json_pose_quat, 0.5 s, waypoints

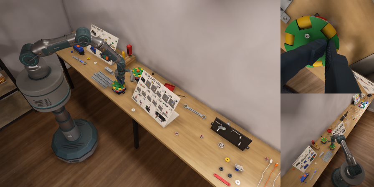R 75 -635 906, 2 3 -100, -35 -94 -4, 4. Base. Camera -1184 -636 2235, 64 -8 -77, -15 -99 -1
{"arm": {"position": [0.075, -0.635, 0.906], "rotation": [0.018, -0.984, 0.179, -0.006], "gripper": 0.004}, "base": [0.000, 0.000, 0.000]}

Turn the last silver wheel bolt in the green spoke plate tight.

{"arm": {"position": [0.053, -0.615, 0.905], "rotation": [0.019, -0.984, 0.178, -0.006], "gripper": 0.007}, "base": [0.000, 0.000, -0.001]}
